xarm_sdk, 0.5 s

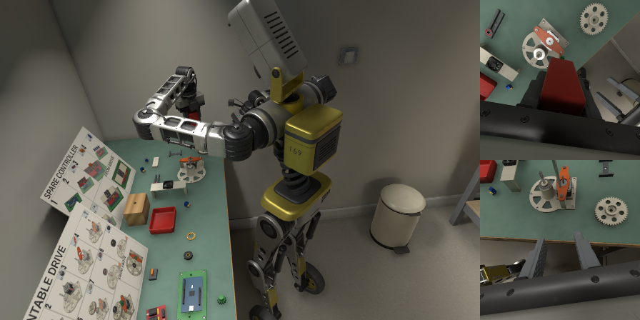R 376 -26 137, 28 62 -73, 91 -42 -1, 42. L 449 99 241, 0 0 -100, -19 -98 0, 42. Base. Camera -508 727 902, 58 -53 -61, -71 -70 -6
right.set_servo_cartesian([375.8, -25.7, 137.2, -179.5, -43.0, 64.7])
right.set_gripper_position(321)
left.set_servo_cartesian([448.7, 98.5, 241.2, 179.9, 0.0, -11.1])
left.set_gripper_position(324)
base.move(0.0, 0.0, 0.0)

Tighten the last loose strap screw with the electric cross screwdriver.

right.set_servo_cartesian([376.1, -25.5, 137.1, -179.6, -43.0, 64.7])
left.set_servo_cartesian([446.0, 95.6, 226.1, 179.9, 0.1, -11.0])
left.set_gripper_position(250)
